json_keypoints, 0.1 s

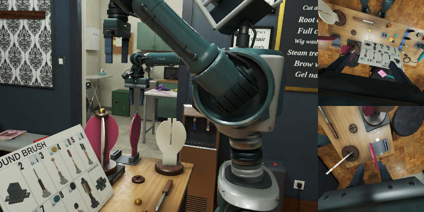R 476 -329 1114, -1 -1 -100, 99 -11 -1, 40. L 415 40 1320, 0 0 -100, 0 100 0, 110. Base. Camera 59 831 1333, 25 -95 -18, -96 -26 5
{"right": {"points": [477.3, -327.9, 1233.7, 446.2, -326.1, 1114.0, 505.6, -332.4, 1113.4]}, "left": {"points": [414.9, 39.9, 1439.6, 414.9, 104.8, 1319.6, 415.1, -25.2, 1319.6]}, "base": [0.0, 0.0, 0.000]}

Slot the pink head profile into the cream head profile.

{"right": {"points": [488.1, -329.5, 1224.2, 457.6, -330.0, 1104.3, 517.4, -330.7, 1104.0]}, "left": {"points": [414.8, 39.8, 1439.7, 414.7, 104.7, 1319.7, 415.0, -25.3, 1319.7]}, "base": [-0.2, -0.1, 0.000]}
